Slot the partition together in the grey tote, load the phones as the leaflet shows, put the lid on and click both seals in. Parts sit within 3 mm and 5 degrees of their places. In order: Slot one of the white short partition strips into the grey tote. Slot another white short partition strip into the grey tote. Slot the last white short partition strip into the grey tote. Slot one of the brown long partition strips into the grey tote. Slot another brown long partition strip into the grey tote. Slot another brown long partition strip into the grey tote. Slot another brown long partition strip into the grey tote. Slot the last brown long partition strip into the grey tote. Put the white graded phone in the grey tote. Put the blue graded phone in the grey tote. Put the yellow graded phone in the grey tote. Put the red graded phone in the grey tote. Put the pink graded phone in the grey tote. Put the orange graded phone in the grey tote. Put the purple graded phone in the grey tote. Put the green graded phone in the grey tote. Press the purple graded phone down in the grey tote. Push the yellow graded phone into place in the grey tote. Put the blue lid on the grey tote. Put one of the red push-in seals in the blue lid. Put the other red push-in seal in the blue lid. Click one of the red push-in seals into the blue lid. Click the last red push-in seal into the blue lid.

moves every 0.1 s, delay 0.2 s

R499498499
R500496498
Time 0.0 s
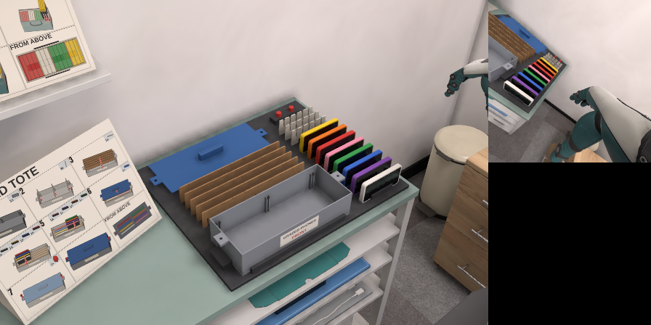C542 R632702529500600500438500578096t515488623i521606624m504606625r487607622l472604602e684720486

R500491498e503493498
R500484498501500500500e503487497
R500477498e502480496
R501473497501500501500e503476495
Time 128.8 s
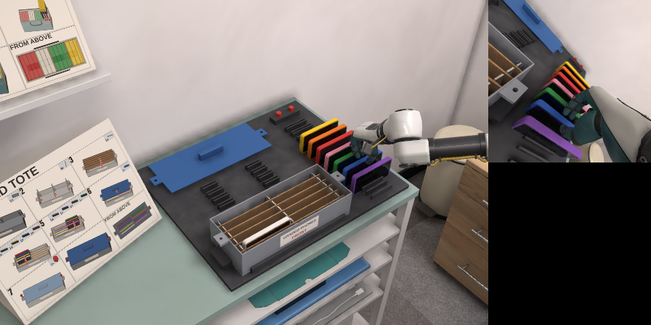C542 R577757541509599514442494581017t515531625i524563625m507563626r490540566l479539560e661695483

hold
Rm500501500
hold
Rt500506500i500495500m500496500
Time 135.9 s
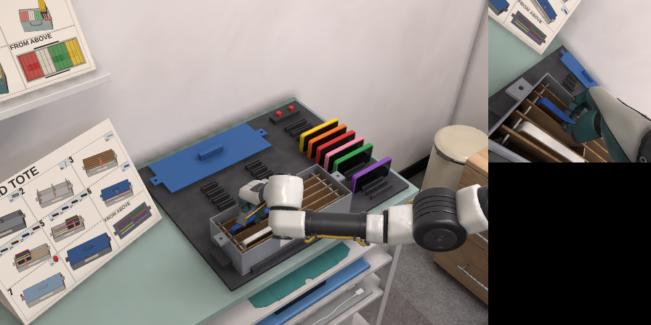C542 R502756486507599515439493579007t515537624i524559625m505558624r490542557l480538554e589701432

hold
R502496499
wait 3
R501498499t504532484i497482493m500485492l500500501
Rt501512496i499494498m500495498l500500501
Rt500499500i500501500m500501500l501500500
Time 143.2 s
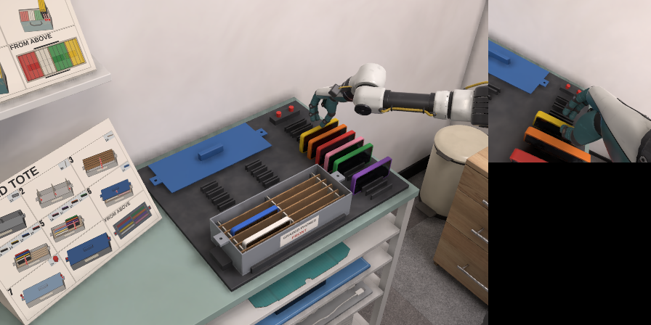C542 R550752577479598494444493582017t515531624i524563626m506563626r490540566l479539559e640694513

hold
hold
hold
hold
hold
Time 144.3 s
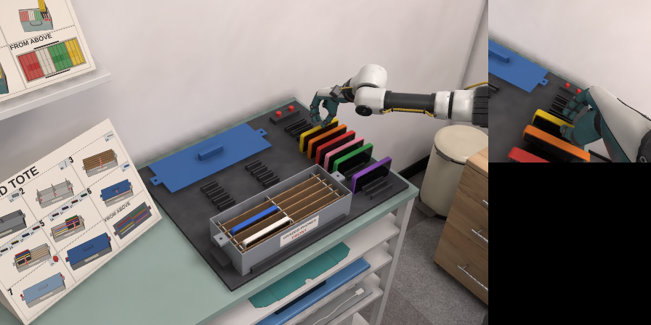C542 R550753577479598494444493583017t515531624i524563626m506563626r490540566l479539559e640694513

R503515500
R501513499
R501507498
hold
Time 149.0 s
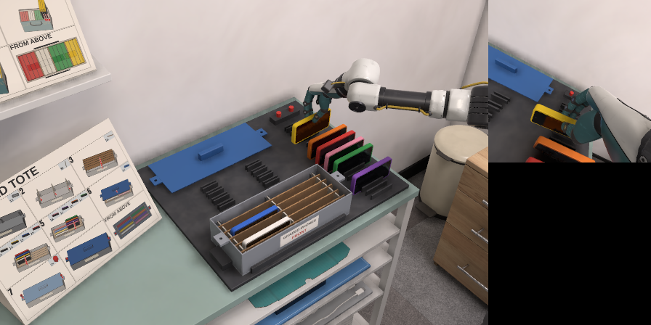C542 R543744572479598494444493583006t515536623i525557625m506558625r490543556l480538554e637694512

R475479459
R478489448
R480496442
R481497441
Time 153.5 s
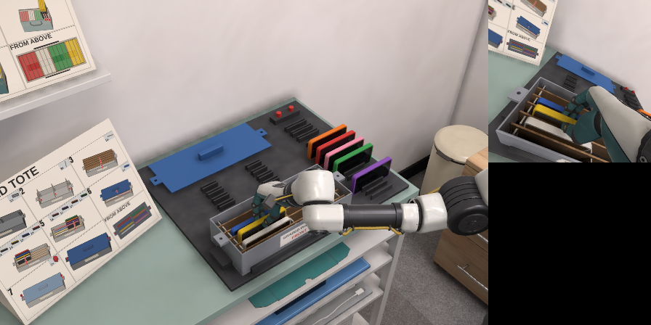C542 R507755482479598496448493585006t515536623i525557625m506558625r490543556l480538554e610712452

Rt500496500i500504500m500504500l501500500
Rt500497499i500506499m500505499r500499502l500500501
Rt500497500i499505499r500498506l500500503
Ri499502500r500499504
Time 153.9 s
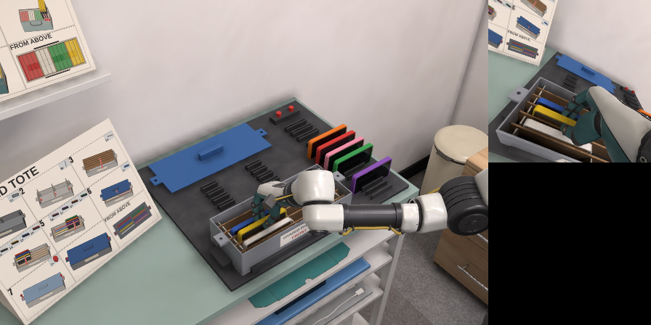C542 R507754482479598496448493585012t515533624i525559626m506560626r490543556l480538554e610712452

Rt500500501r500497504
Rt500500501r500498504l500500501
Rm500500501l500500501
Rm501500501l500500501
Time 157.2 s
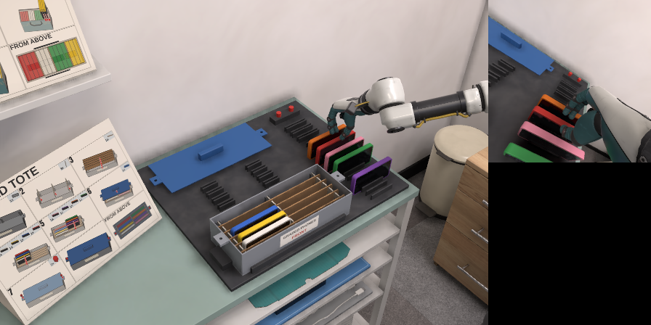C542 R562753563488599499443494582018t515530625i524563625m507563626r490540566l478539559e659688520

hold
hold
R500498499
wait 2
R500505500501501500500
R499511500
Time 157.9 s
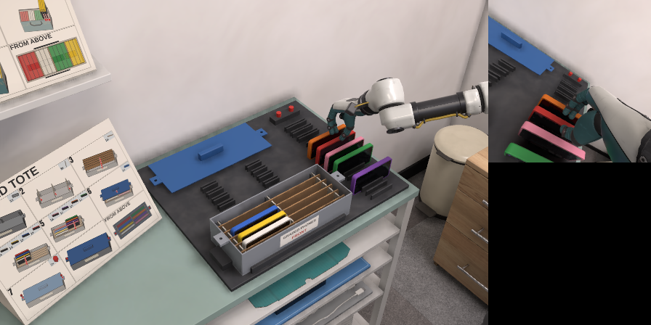C542 R562753563488599499443494582018t515530625i524563625m507563626r490540566l478539559e659688520

R499515500
R499513499
R500508499
Rm499500500
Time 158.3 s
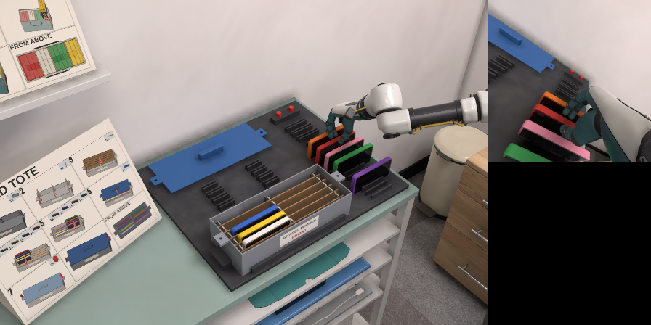C542 R562757563488599500444493582018t515530625i524563625m507563626r490540566l478539559e657693517

hold
hold
hold
Rt500505500i500495500m500496500
hold
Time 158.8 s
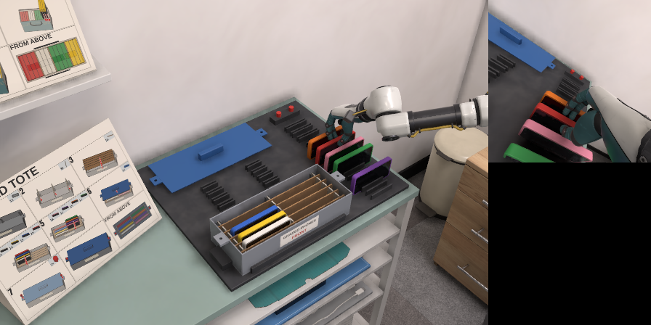C542 R561758563487599501443492582017t515530625i524563625m506561625r490540566l478539559e656695515

Rt500506500i500494500m500496501
Rt500501500i500494500m500501501
Rt501509497i499496498m500497498
R502503499t503527489i497488495m499489494r500500498l501500498
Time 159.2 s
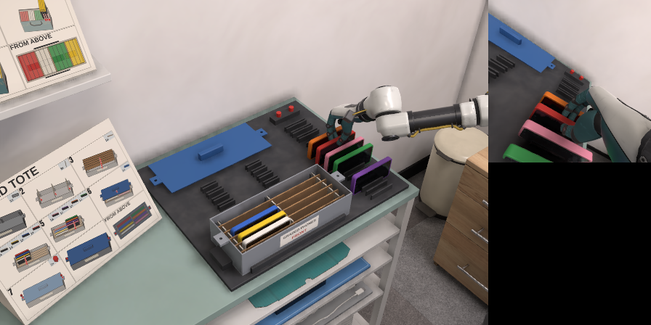C542 R561758563487599501443492582011t515533625i524558626m506559626r490540566l478539559e656695515

Rt505541479i496481491m499482490r500500497
Rt506543475i496478489m499480489l501501497
Rr500500497
Ri495478489r500500497l500500498
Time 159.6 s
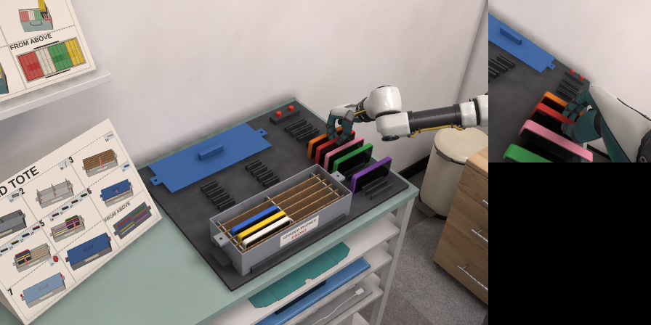C542 R561758563487599501443492582007t515536624i524557625m506558624r490540564l479539557e656695515

Ri496477489r500500497l500500498
Rr500500497l500500498
hold
Rr500501497l500501498
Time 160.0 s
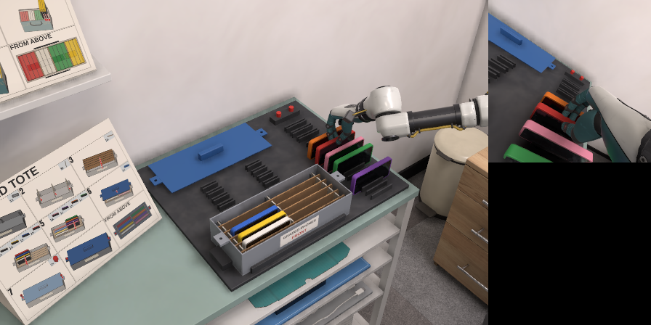C542 R561758563487599501443492582007t515536624i524557625m505558624r490540561l479540555e656695515

hold
Rl502498501
hold
hold
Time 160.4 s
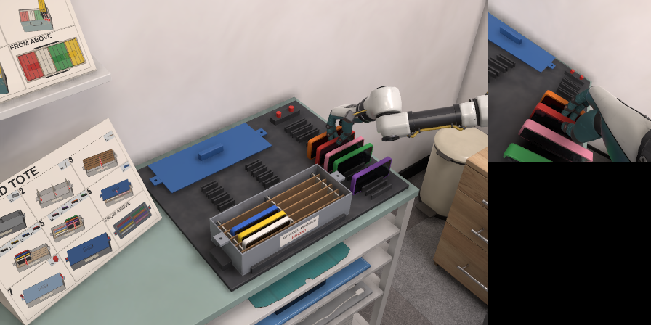C542 R561758563487599501443492582006t515536624i525557625m505558624r490541558l479541552e657695515

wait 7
R499490498
R496479495
R486468489
R478464482
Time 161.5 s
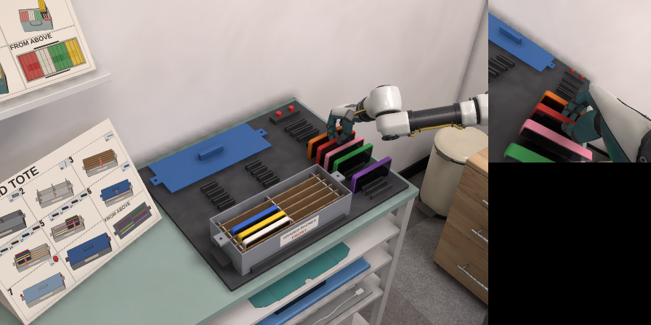C542 R561757563488599500444493582007t515536624i525557625m505558625r491541558l480538554e657695516

R472463479
R471465477
R470468476
R469472474
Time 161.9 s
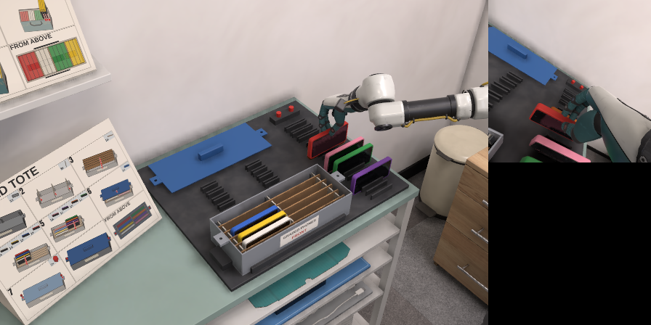C542 R553744557488599500444493582007t515536624i525557625m505558625r491541558l480538554e653692517

R466480466
R464489457
R463495451
R463497450
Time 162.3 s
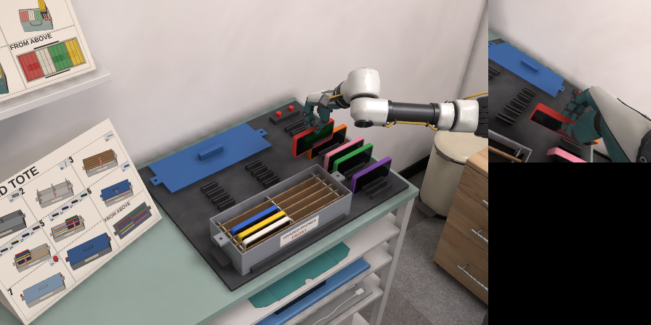C542 R540736546488599500444493582007t515536624i525557625m505558625r491541558l480538554e641699509

R463498450
R463499451
R463498451
R464498452
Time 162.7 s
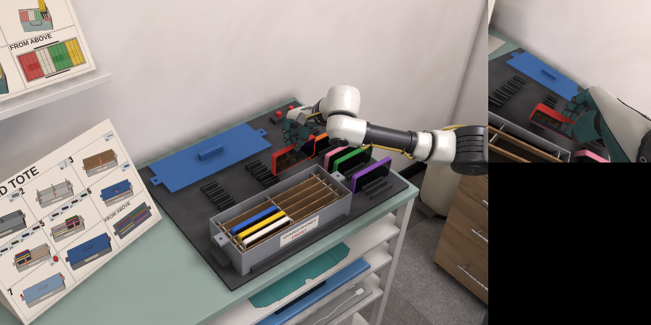C542 R526735527488599500444493582007t515536624i525557625m505558625r491541558l480538554e624708490

R464498451
R464498451
R464498451
R466498454
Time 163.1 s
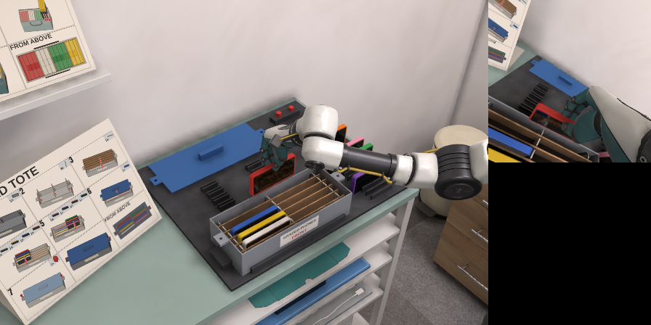C542 R511736509488599500444493582007t515536624i525557625m505558625r491541558l480538554e610707472

R475504464
R484508477
R495508490
hold
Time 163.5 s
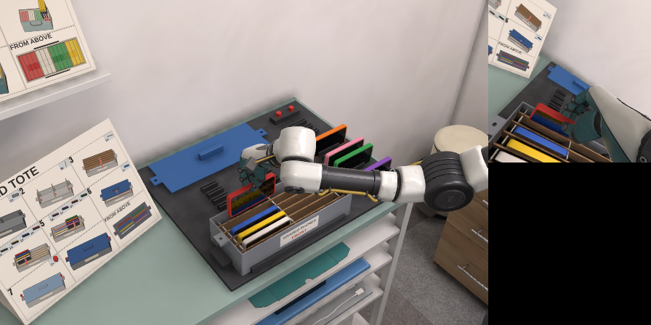C542 R499737493488599500443493582007t515536624i525557625m505558625r491541558l480538554e599700458

hold
R501498499
hold
hold
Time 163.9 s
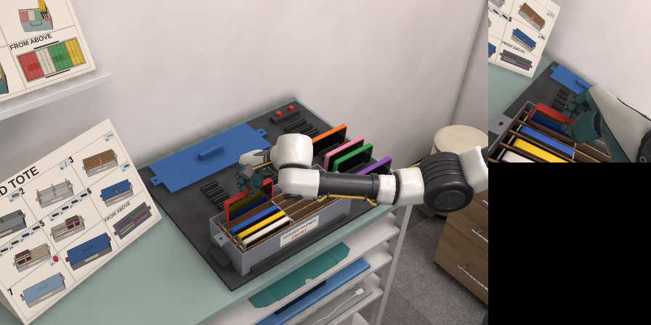C542 R498739492488599500444493582007t515536624i525557625m505558625r491541558l480538554e598699456

hold
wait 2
R502496500
hold
hold
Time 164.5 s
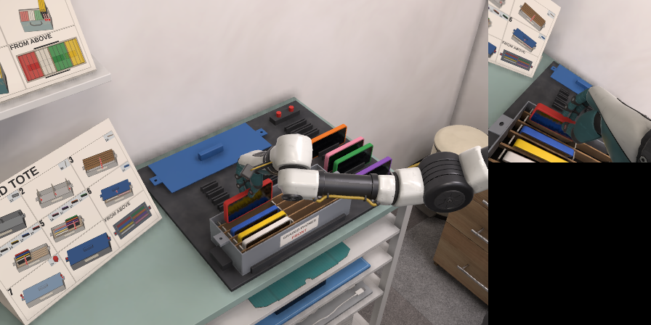C542 R498739492488599500444493582007t515536624i525557625m505558625r491541558l480538554e597699456

R502498499
hold
hold
R502503498500501500500
R502509497500502501500
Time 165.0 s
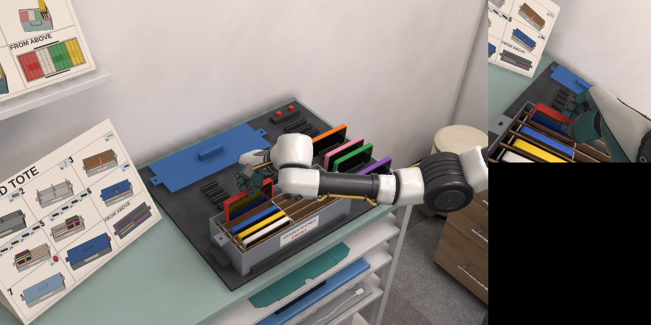C542 R498739492488599500444493582007t515536624i525557625m505558625r491541558l480538554e598699456

R502518497
R502523498
R503525499
R502522499
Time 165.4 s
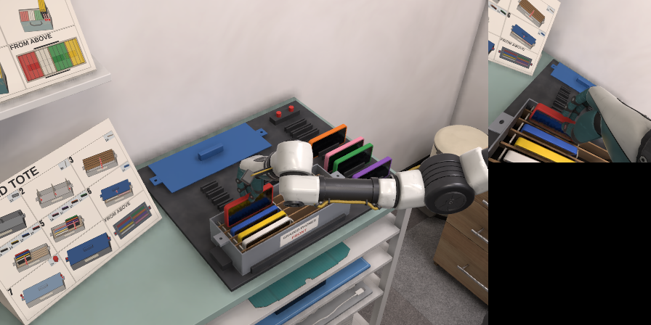C542 R498744491487599500445493583007t515536624i525557625m505558625r491541558l480538554e598700456

R502518500
R502513499
R502506499
hold
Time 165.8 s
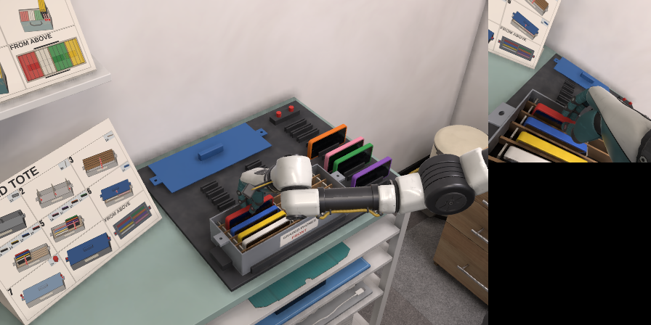C542 R499753491487599500445493583007t515536624i525557625m505558625r491541558l480538554e598700455

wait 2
R501498499t503523490i497488495m500489495l499500500
Rt499500500i500499500m500499500l500500501
Rt500498500i500502500m500502500l501500500
Rt500497500i500505500m500504500l501500500
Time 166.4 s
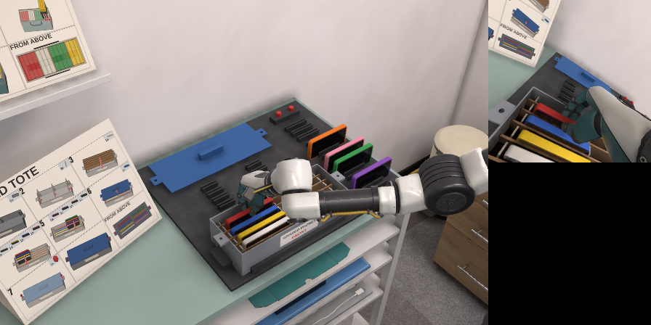C542 R499755491487599500445493583007t514536624i525557625m505558625r491541558l479538554e598700455

Rt501497500i500505500m500505500
Rt500497500m500503500
Rm500499500
hold
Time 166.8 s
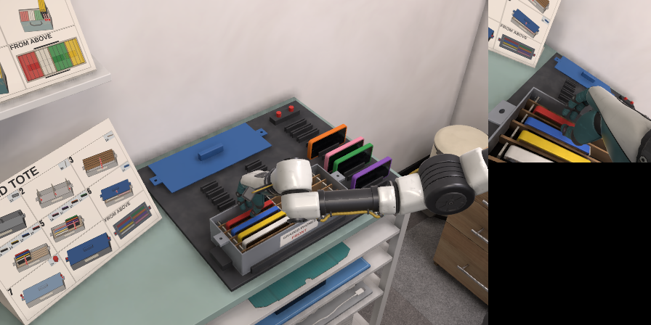C542 R499754491487599500445493583016t515532624i525562626m505563625r491541558l480538554e598699455

hold
hold
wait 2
R503491501
R506480504
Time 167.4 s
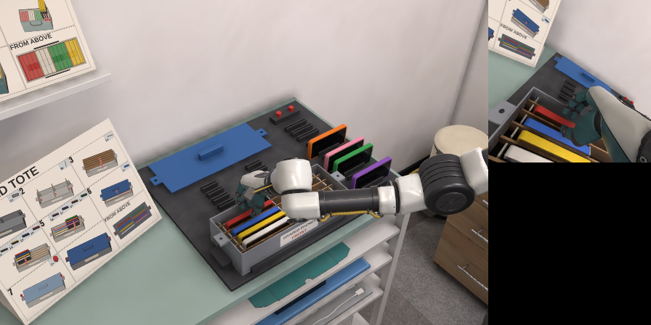C542 R499755491487599500445493583017t514531624i525563626m505561625r491541558l479538554e598699455

R514475512501500499500m500501500r500500502l500500501
R527480524t501500500i499500500m501501500r500498503l500500503
R538489534501500498500r500499506
R543495539501500498500m501501500
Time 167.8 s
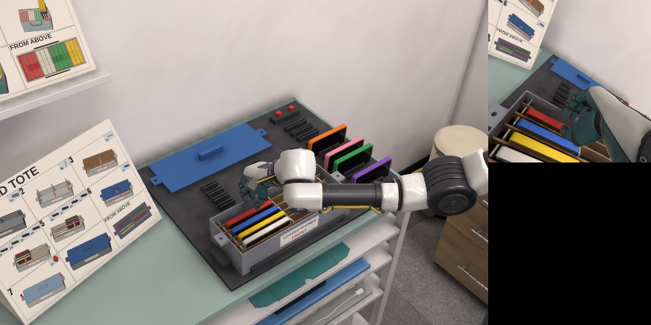C542 R502748495488599501445492583017t514530624i525563626m505561625r491541558l479538555e600702457

R543497539501499498500l500500501
R543499540501499498500r499500502l500500501
R543499540501499498500r499500502l500500501
R543499539501500498500l500500501
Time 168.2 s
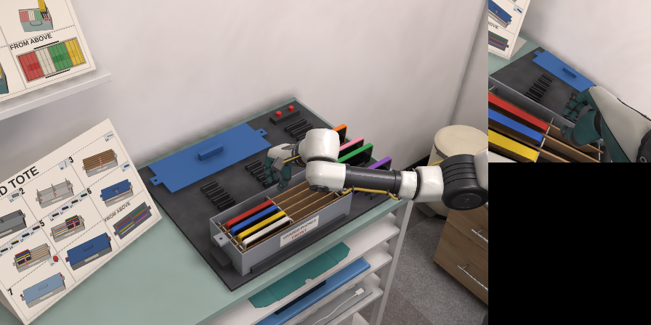C542 R518747510490599502444493583017t515531624i524563626m506563625r491540564l479538557e613711468

R543498539501500498500l500501501
R544498540501500498500r500500501
R544498540501499498500l500501501
R544499540501499498500
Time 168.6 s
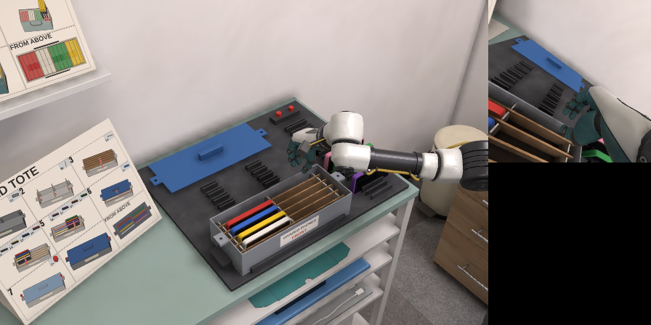C542 R534748525492600503444493582018t515531624i524563626m506563625r490540565l479538559e628714484

R542499539501499498500
R541500539501500498500
R540502536
R537506532501500499500
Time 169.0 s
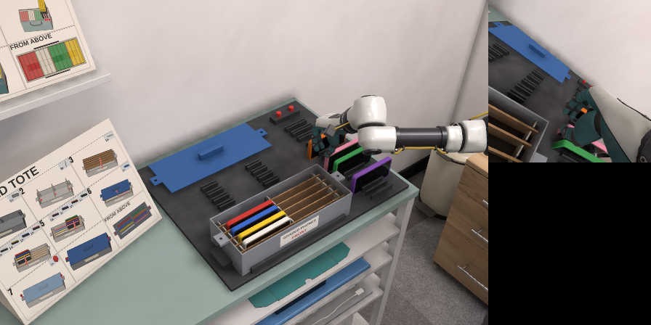C542 R551748541495600505443493582018t515531624i524563626m506563625r490540566l478539559e646707503

R532509525
R525510518
R517507511
hold
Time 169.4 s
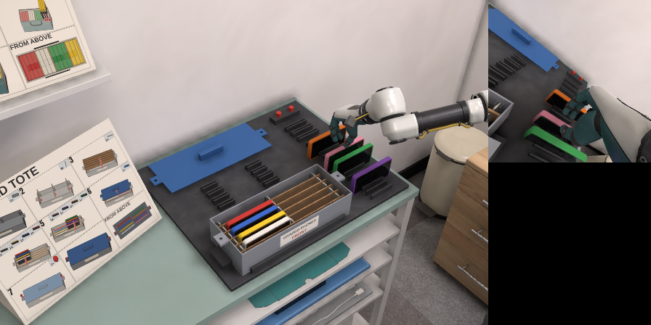C542 R564751553496600506443493582018t515531624i524563626m506563625r490540566l478539559e659692518

hold
hold
hold
R500499499
R500500499
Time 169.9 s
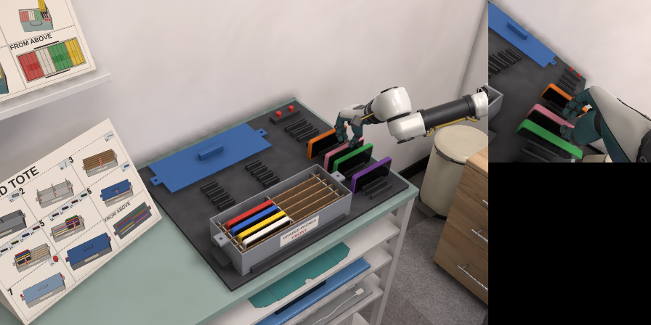C542 R567753555496600506443493582018t515531624i524563626m506563625r490540566l478539559e662687521

R500505500
R499510501500500499500
R499514501
R499514500
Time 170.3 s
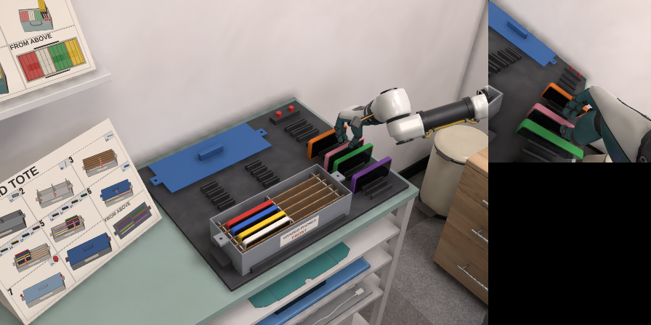C542 R567754556496600506443493582018t515531624i524563626m506563625r490540566l478539559e662688520

R500509499
hold
hold
hold
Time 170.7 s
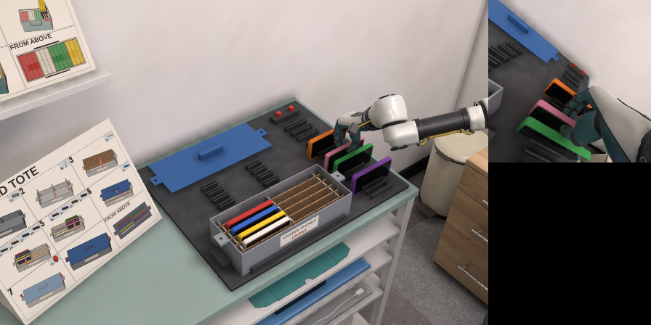C542 R567759556497600505443494582017t515531624i524563626m506563625r490540566l478539559e661695516

hold
hold
R500499498
hold
R499499498
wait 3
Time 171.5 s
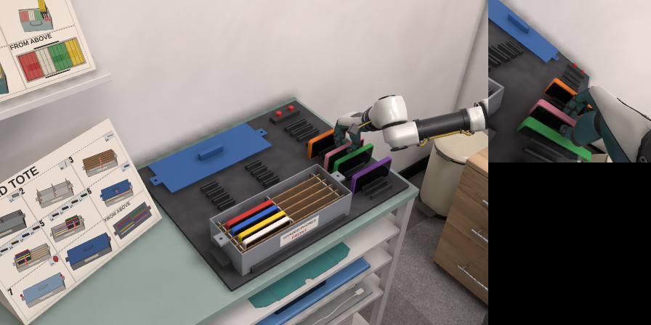C542 R567759556497600505443494582017t515531624i524563626m506563625r490540566l478539559e661696515

Rt500504500i500494499m500496500
hold
Rt500504500i499494500m500496500
Rt500499500i499501500m500496500
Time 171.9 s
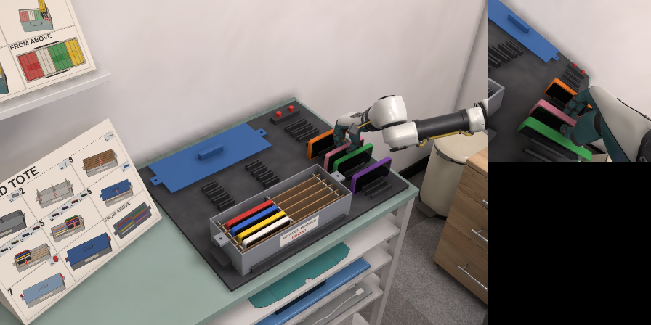C542 R567759556497600505443494582013t515532624i524560625m506561625r490540566l478539559e661696515

Rt500501500i499500500m501500500
Rt502517494i499492497m500494497r500501499l501500499
Rt504534485i497484494m499487493r500500497l501500497
Rt506542476i496478490m498480489
Rm498480489r500500497
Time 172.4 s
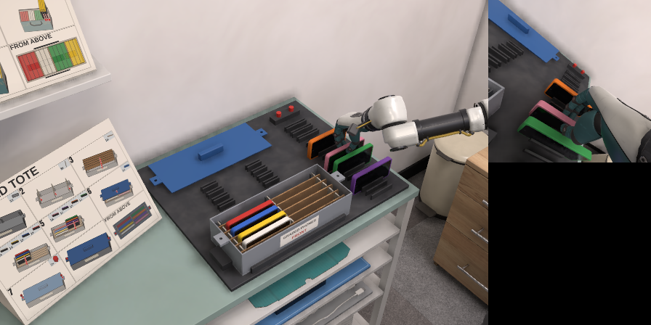C542 R567759556497600505443494582009t515535624i524558625m507558625r490540565l479539559e661696515

Ri496477489m498479488r500500497l501501498
Rl501501498
Rr500500497l500501498
hold
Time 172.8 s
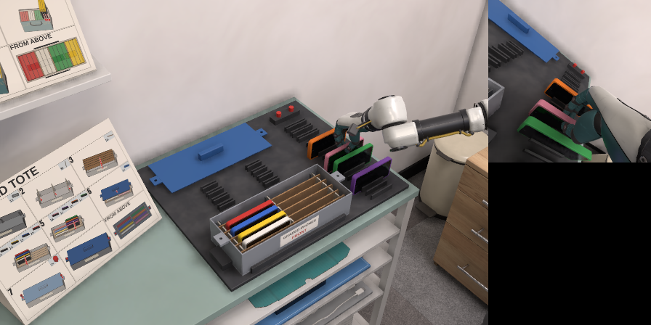C542 R567760556497600505443494582007t516537623i524558625m508558625r490540562l479540556e661696515

Rr500501497l500500498
hold
Rl502498501
Rr500500499
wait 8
R499487498
R496476496
R487468490
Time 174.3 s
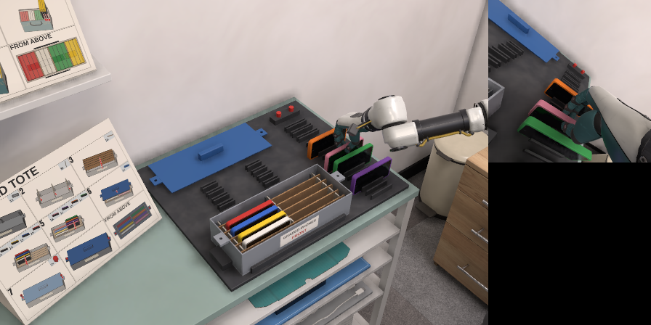C542 R567759556497600505443494582007t516537623i525558625m507558625r490541558l480538554e661695516

R480468484
R474467480
R473468480
R472468479
